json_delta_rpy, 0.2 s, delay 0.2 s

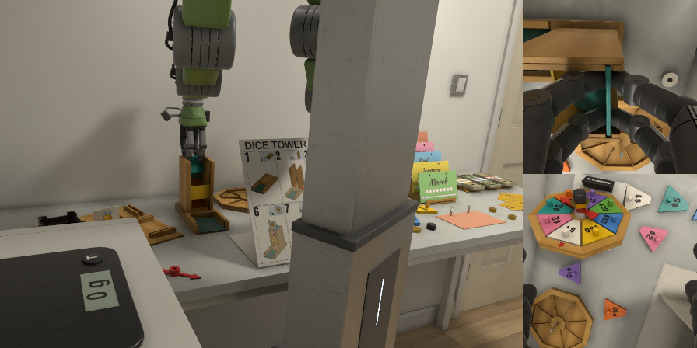R 174 -531 313, 9 -33 -94, -97 18 -16, 126, tips 18 -74 147, 18 74 147, -18 74 147, -18 -74 147. L 489 -161 164, -1 -1 -100, 90 -44 0, 0, tips 19 6 147, 18 -9 146, -18 -8 147, -18 7 146. Base. Camera -418 687 460, 59 -77 -26, -78 -62 6

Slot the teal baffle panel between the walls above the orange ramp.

{"left": {"grip": 0.09, "thumb": {"thumb_x": 0.0, "thumb_y": 6.1, "thumb_z": 0.1}, "index": {"index_x": 0.0, "index_y": -4.3, "index_z": 0.1}, "middle": {"middle_x": 0.0, "middle_y": -4.2, "middle_z": 0.1}, "ring": {"ring_x": 0.0, "ring_y": 5.0, "ring_z": 0.2}}}
